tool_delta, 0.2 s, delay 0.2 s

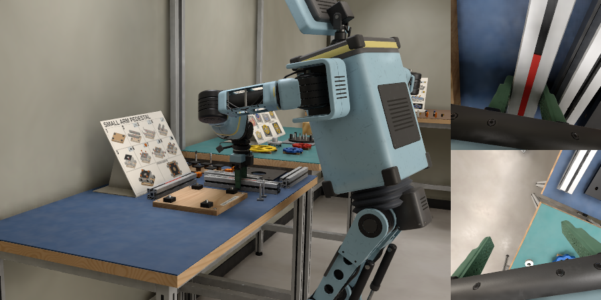R 453 312 2391, 0 100 0, -98 0 -18, 110. L 63 504 2105, 0 100 0, 42 0 91, 40. Base. Camera 525, 0 17 98, 100 -1 0

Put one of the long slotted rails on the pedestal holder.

L500500491499500500490 B500500500
